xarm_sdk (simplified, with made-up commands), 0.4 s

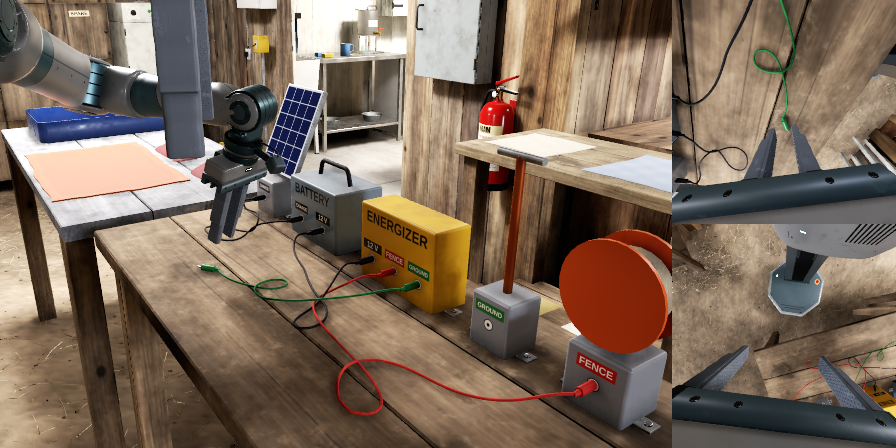R 356 -66 417, 0 0 -100, 0 100 0, 128. L 338 551 89, -26 22 -94, -64 -77 0, 28. Base. Camera 398 -544 505, 14 93 -35, 99 -15 0
right.set_servo_cartesian([356.1, -66.0, 417.0, -179.9, -0.1, 180.0])
right.set_gripper_position(850)
left.set_servo_cartesian([338.5, 550.6, 88.8, -180.0, 19.8, -39.5])
left.set_gripper_position(188)
base.move(0.0, 0.0, 0.0)

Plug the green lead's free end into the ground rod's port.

right.set_servo_cartesian([356.4, -66.2, 417.0, -179.9, -0.1, 180.0])
left.set_servo_cartesian([326.9, 558.7, 85.8, -180.0, 19.8, -35.1])
base.move(0.2, 0.0, 0.0)
